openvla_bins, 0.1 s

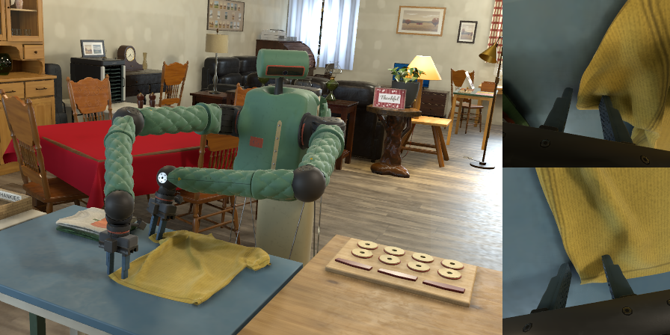R -400 313 1605, -8 98 20, 89 16 -42, 43. L -339 238 1900, -24 97 7, 69 22 -69, 37. Base. Camera 746, 6 -97 -25

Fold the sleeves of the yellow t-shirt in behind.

128 129 129 127 128 129 66 128 129 128 128 128 128 59 128 128 128
